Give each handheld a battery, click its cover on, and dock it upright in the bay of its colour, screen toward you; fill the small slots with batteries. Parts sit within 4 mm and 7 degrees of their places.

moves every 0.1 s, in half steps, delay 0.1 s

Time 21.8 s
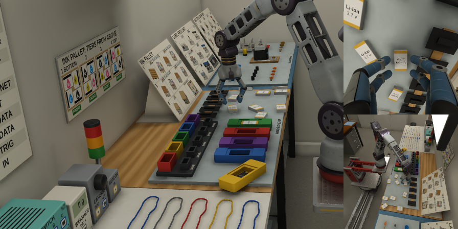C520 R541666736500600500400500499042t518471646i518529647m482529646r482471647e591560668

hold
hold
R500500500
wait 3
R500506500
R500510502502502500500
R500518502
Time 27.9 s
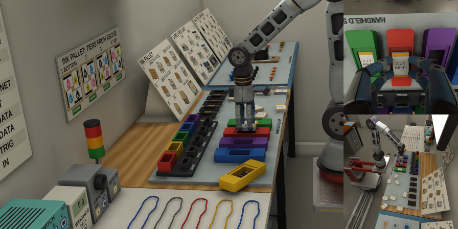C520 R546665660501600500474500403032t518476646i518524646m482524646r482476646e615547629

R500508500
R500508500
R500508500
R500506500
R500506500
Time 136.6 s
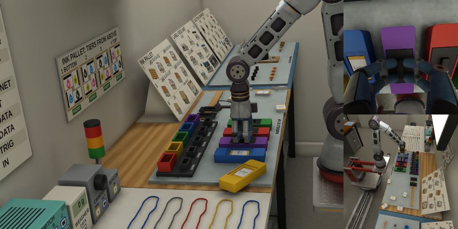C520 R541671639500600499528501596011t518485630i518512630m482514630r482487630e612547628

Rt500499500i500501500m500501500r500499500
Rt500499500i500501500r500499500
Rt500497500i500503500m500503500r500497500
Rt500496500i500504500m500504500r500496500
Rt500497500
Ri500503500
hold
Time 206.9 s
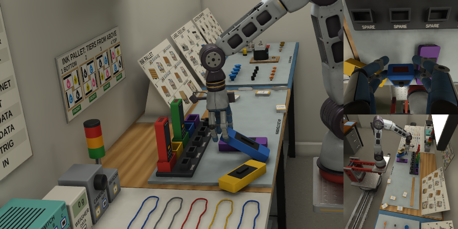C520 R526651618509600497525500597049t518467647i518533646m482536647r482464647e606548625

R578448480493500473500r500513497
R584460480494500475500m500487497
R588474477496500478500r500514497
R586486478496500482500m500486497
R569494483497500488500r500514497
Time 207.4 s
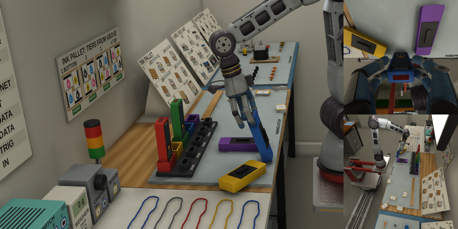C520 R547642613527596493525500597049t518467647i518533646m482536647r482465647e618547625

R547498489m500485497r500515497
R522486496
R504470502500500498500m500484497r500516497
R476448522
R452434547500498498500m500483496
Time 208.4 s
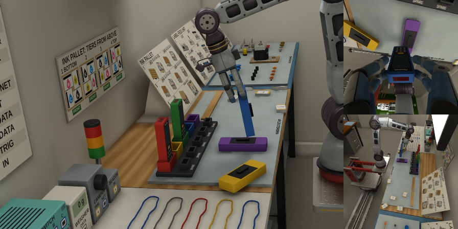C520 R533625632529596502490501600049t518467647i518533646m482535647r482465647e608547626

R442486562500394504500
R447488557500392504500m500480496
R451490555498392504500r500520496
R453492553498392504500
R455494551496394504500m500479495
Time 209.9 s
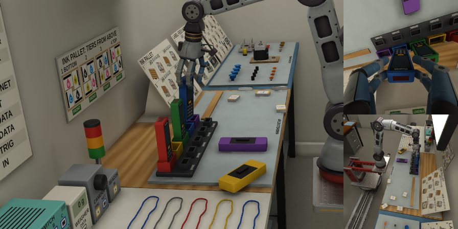C520 R499624671483598506463500407049t518467647i518533646m482535647r482465647e598549634

R483518516500472500500m500475494
R491514509
R496508502r500526494
Rm500474494
hold
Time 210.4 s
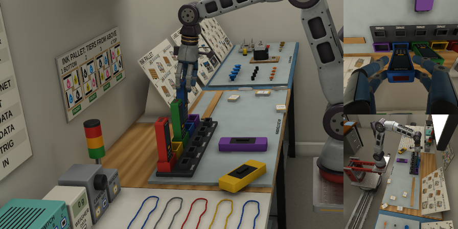C520 R497627673483598504475500403049t518467647i518533646m482535647r482465647e595550636

Rm500473493r500527493
hold
hold
Rm500472493
Rr500528493
hold
Rm500472492r500529492
Rm500471492
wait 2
R504500500r500530491
R508500497m500470491
R512502497
R514504497m500469491r500531491
R514504497
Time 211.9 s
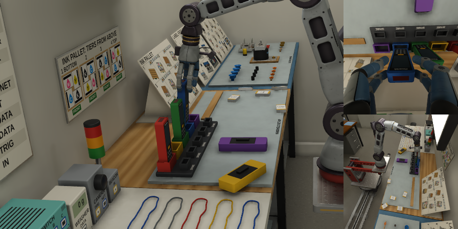C520 R498628672483598504475500403049t518467647i518533646m482535647r482465647e597550635

R510500497
R506504499
R502508500m500468490r500532490
R500512500
R496512500
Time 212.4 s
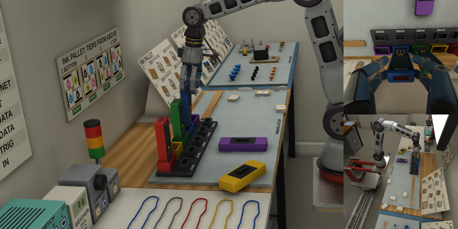C520 R500629672483598504475500403049t518467647i518533646m482535647r482465647e598550635

R492514501r500533490
R490516503m500467490
R488520503
R486522503m500467489r500533489
R490522501m500466489r500534489
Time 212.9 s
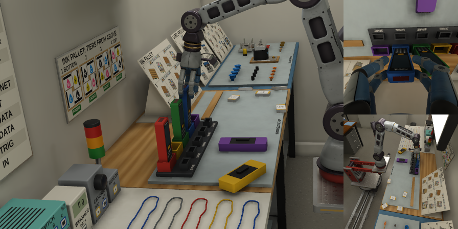C520 R498634672483598504475500403049t518467647i518533646m482535647r482465647e594551636

R496518500
R500514500
R500510500t500498500i500502500m500467489r500533489
Rt500494500i500506500m500471491r500529491
Rt500491500i500509500m500475492r500525492
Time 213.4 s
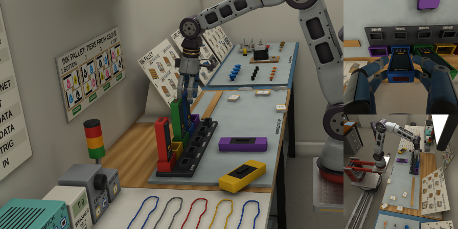C520 R497638672483598504475500403051t518467647i518533646m482535647r482465647e593551637

Rm500476493r500524493
Rm500477493r500523493
Rm500478494r500521494
Rm500480494r500520494
Rm500481495r500519495
Rm500482495r500518495
Rm500483496r500517496
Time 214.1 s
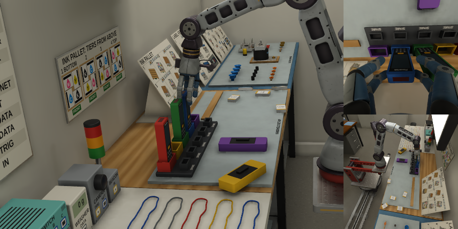C520 R497638673483598504475500403067t518458647i518541646m482535646r482465646e593551637

Rm500485496r500516496
Rm500486497r500514497
Rm500487497r500513497
Rm500488498r500512498
Rm500489498r500511498
Rm500490498r500510498
Rm500492499r500508499
Rm500493499r500507499
Rm500494499r500506499
Rm500495499r500505499
Rm500496500r500504500
Rm500497500r500503500
Rm500498500r500502500
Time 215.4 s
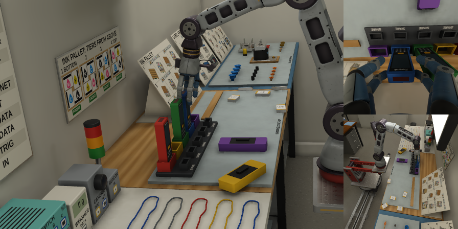C520 R497638672482598504475500403067t518458647i518542646m482537646r482463646e593551637

Rm500499500r500501500
Rm500499500r500500501
Rm500501500r500499500
Rr500498500
Rm500502500r500497500
Rm500502500r500496500
Rm500503500
Rm500503500
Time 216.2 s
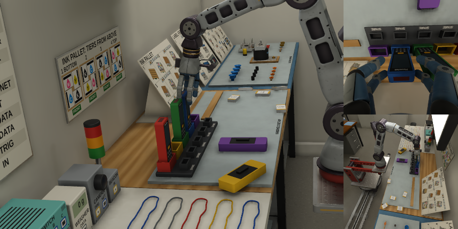C520 R497638673482598504475500403067t518458647i518542646m482539646r482460647e593551637

hold
Rm500503500r500499500
hold
hold
Rm500502500
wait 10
Rm500501501
hold
hold
hold
hold
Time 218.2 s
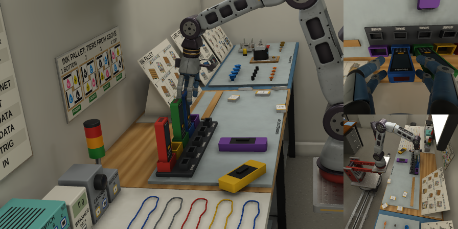C520 R497638673482598504475499403067t518458647i518542646m482543647r482458647e593551637

Rm500500499
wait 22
Rm500502500
hold
hold
hold
hold
hold
hold
Rm500500501
hold
R500488500
R500472500
R502454500
R504446496500498498500m500500499
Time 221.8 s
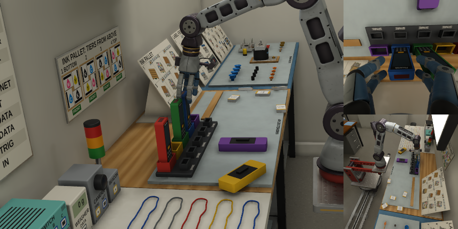C520 R497634673482598504475500403067t518458647i518542646m482542647r482458647e594551636

R520450474500484496500
R537464444499468494500
R558482414499456494500
R570500393499452492500
R577514384501450490500
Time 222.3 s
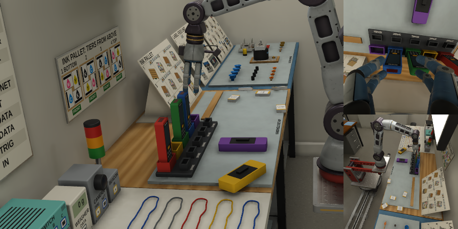C520 R505625660485599501497500400067t518458647i518542646m482542647r482458647e606548630

R577522382501450490500
R577528382501452492500
R577532382501454492500
R575540384501456492500
R573546384501456492500
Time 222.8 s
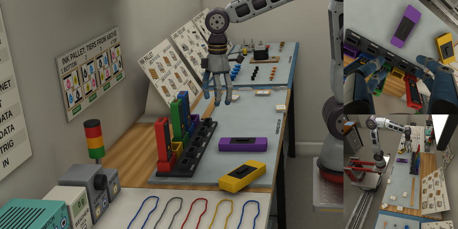C520 R525632630493600498538501407067t518458647i518542646m482542647r482458647e623546626

R572554387501458492500
R570562391503460494500
R565574399503464494500
R558586410502468496500
R542588434500480496500
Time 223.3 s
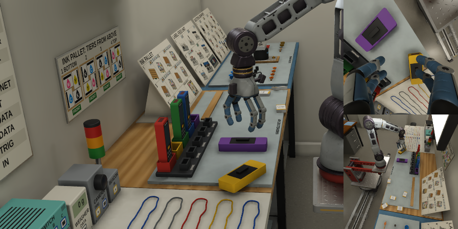C520 R542647603499600501567502426067t518458647i518542646m482542647r482458647e626547627

R528578459
R512558479
R503536492
R500518498
hold
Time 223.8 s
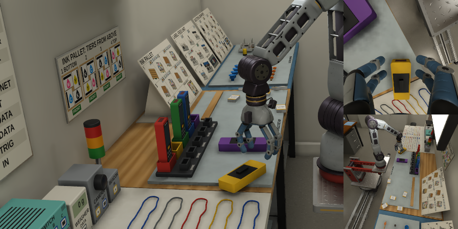C520 R547662596500600501571501430067t518458647i518542646m482542647r482458647e620546625

hold
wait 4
R498504498
R498510496
R496518496
R496522496
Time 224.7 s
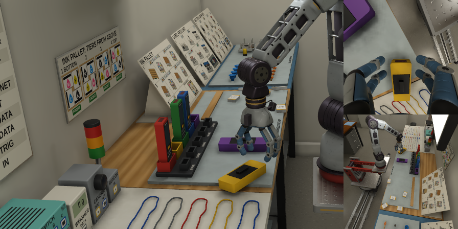C520 R547664595500600500571500430067t518458647i518542646m482542647r482458647e618547625

R496524496
R500526498
R500526500
R500524500
R498518500
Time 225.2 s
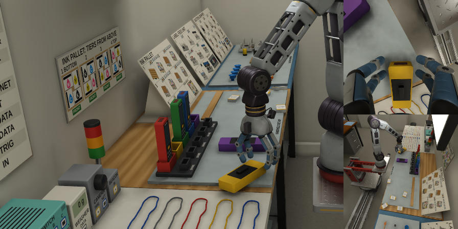C520 R546670595500600500571500430067t518458647i518542646m482542647r482458647e613547622

R500514500
R500508500
hold
hold
Rt500502500i500498500m500498500r500502500
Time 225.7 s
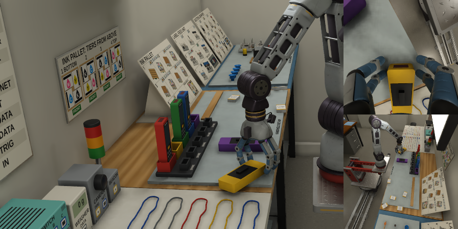C520 R546672595500600500571500430067t518459647i518541646m482542647r482458647e612547622

Rt500505500i500495500m500495500r500505500
hold
Rt500505500i500495500m500495500r500505500
Rt500505500i500495500m500495500r500505500
Rt500501500i500499500m500499500r500501500
Rt500503499i500495499m500494499r500505499
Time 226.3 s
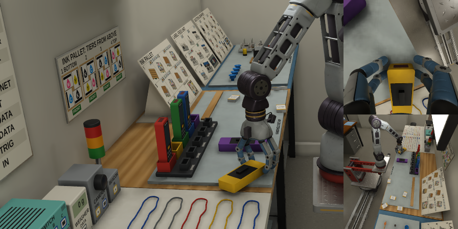C520 R546672595500600500571500430053t518466647i518535646m482537647r482464647e612547622

Rt500505499i500491499m500489499r500510499
hold
Rt500506499i500492499m500488498r500512498
Rt500498501i500505501m500497500r500503500
Rt500496501m500496500
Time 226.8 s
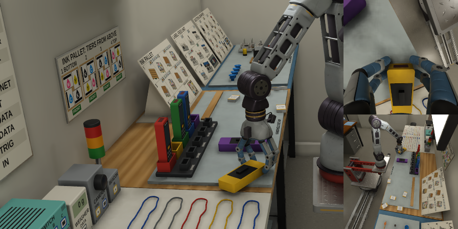C520 R546672595500600500571500430039t518471646i518526645m482536647r482464647e612547622

Rr500504500
Rm500494500
Ri500501500r500506499
Rm500493499
Rm500492499r500507499
hold
Rm500491499r500508499
hold
R500490498m500490498r500509499
R498476498
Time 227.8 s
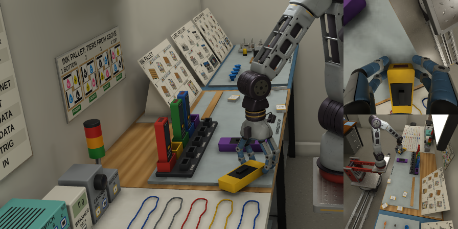C520 R546672594500600500571500430050t518467647i518533647m482536647r482464647e612547622

R491452493m500489498r500510499
R485430485m500489498
R475416474496500502500m500488498r500511499
R469414465494500505500r500512498
R458422456493500507500m500487498
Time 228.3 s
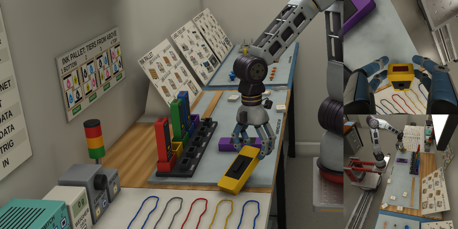C520 R542655590498600498571500430050t518467647i518533647m482535647r482464647e618547625

R449430451493500507500r500513498
R442442443491500507500
R438454438491500509500m500486498r500514498
R435468434493500507500r500515497
R435480434495500507500m500485497
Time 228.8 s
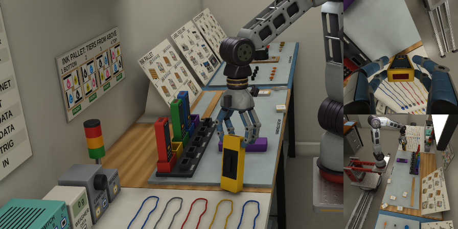C520 R527642575492599492571500430050t518467647i518533647m482535647r482464647e611547621

R446492445494500505500r500516497
R462496461
R480490482m500484497
R493476495r500517496
R504456522500512500500m500483496
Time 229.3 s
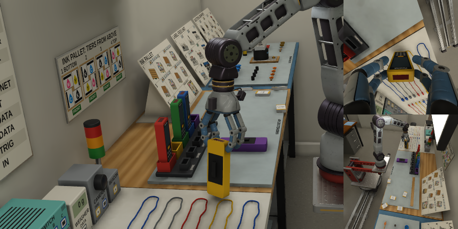C520 R519639567491599490571500430050t518467647i518533647m482535647r482464647e604548616

R511442551502526498500r500518496
R510440585504540498500
R505446610504548496500m500482496r500518496
R492458623503552494500r500519496
R476464627503554492500m500481496
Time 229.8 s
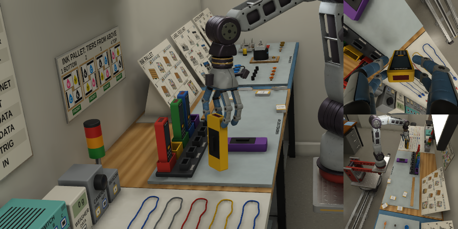C520 R520626588491599495544499410050t518467647i518533647m482535647r482465647e613547623

R458474623503556492500r500520495
R443480618503556492500m500480495
R426486612503554494500
R411490603501554494500r500521495
R402498588501550494500m500479495
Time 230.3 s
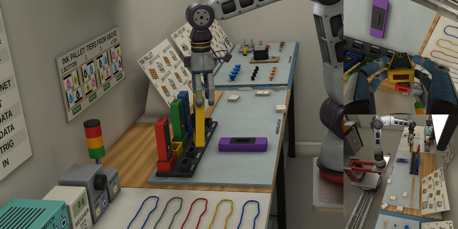C520 R505621617497600499498499400050t518467647i518533647m482535647r482465647e601548624

R398506572501544494500
R413514553502530496500r500522495
R433520535500518500500m500478494
R461518516r500523494
R480514506
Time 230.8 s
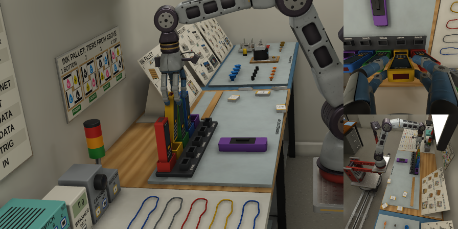C520 R486625629500600499475499403050t518467647i518533647m482535647r482465647e581555627

R494508501m500477494
Rr500524494
hold
Rm500476494
Rr500525493
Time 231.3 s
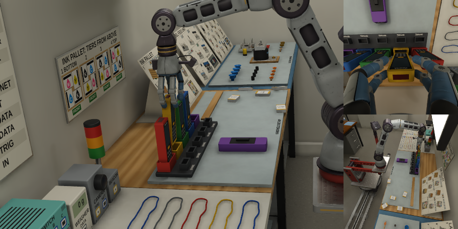C520 R485626629499600499475499403050t518467647i518533647m482535647r482465647e580555627

hold
Rm500475493
Rr500526493
hold
Rm500474493
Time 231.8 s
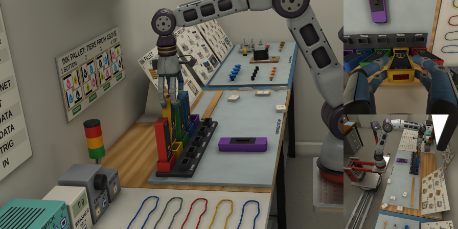C520 R485626629499600499475499403050t518467647i518533647m482535647r482465647e580555627

Rr500527493
hold
Rm500473492
Rr500528492
hold
Rm500472492
R502502500r500529492
R506508497
R508512495500502500500m500471492
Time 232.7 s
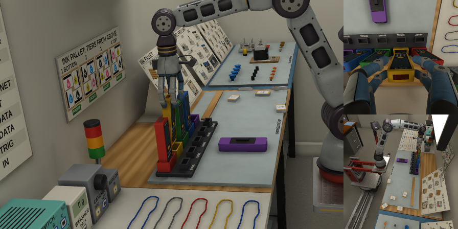C520 R485627629500600499475499403050t518467647i518533647m482535647r482465647e580555627

R508514495r500530491
R508514495502502500500m500471491
R506512497m500470491
R502510498r500531491
R500510500
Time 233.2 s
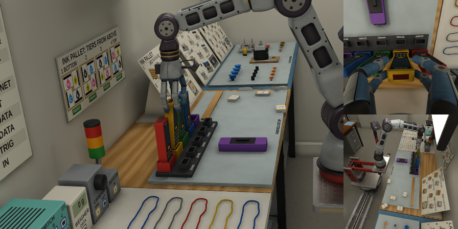C520 R487630628500600500474500404050t518467647i518533647m482535647r482465647e581554626

R500512500m500469491
R498512500
R496516500r500532490
R494518503m500469490
R492520503m500468490
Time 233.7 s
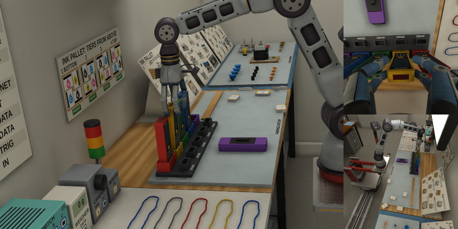C520 R487634628500600500474500404050t518467647i518533647m482535647r482465647e580555626

R492520503r500533490
R496520500
R500518500m500467490
R500516500
R500516500t500497500i500503500m500470491r500531491
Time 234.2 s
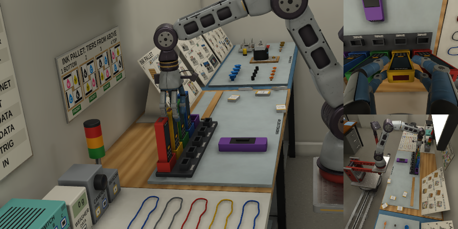C520 R485638629499600500474500404050t518467647i518533647m482535646r482465646e579555627

R502516500t500493500i500507500m500474492r500527492
Rt500492500i500509500m500477494r500524494
Rt500494500m500478495r500522495
Rm500479496r500521496
Ri500501500m500480496r500520496
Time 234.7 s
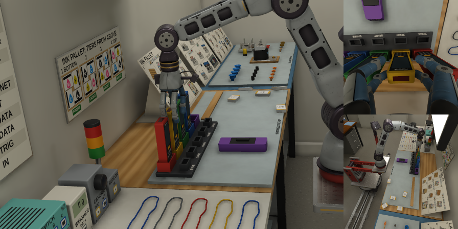C520 R485638629498600500474500404067t518459647i518541647m482535645r482465645e579555627

Rm500481497r500518497
Rm500483497r500517497
Rm500484498r500516498
Rm500485498r500515498
Rm500486499r500513499
Rm500488499r500512499
Rm500489499r500511499
Rm500490500r500510500
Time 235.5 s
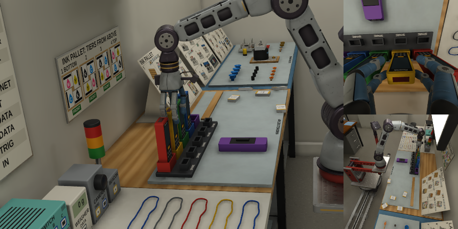C520 R485639629499600500474500404068t518458647i518542647m482536646r482465646e579556627

Rm500491500r500509500
Rm500492500r500507500
Rm500493500r500506500
Rm500494500r500505500
Rm500496500r500504500
Rm500497500r500503500
Rm500498500r500502500
R500504500m500499500r500501500
Rm500499500r500500499
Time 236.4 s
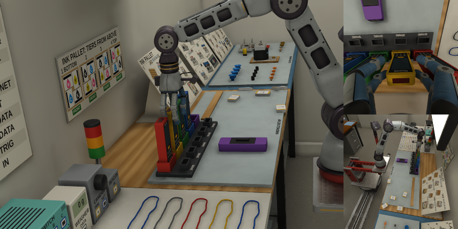C520 R485639629499600500474500404068t518458647i518542647m482537647r482464647e578556627

Rm500501500r500499500
Rm500502500r500498500
Rm500502500r500497500
Rm500503500r500497500
Rm500504500r500497500
Rr500497500
Rr500497500
Rm500503500r500497500
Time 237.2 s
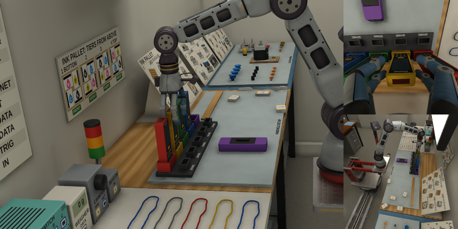C520 R485640629500600500474500404068t518458647i518542647m482540647r482459647e578556627

Rr500497500
R500490500m500503500
R500476500
R500460500m500503499
R502452500
R506458503500514500500m500501500r500500499
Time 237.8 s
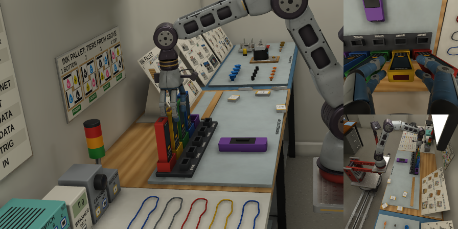C520 R485634629500600500474500404068t518458647i518542647m482543647r482457647e579555627

R513472505500536500500m500499500r500501500
R523484510500560500500
R536488515500580500500
R544492520500594500500m500499500
R548494521500600498500
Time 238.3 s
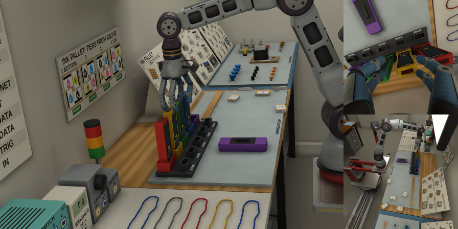C520 R491628631499600500434500425068t518458647i518542647m482543646r482458647e586552627

R548496521500602498500
R550498521500602500500
R550502519500602500500
R548502520500602498500
R544506520500602498500
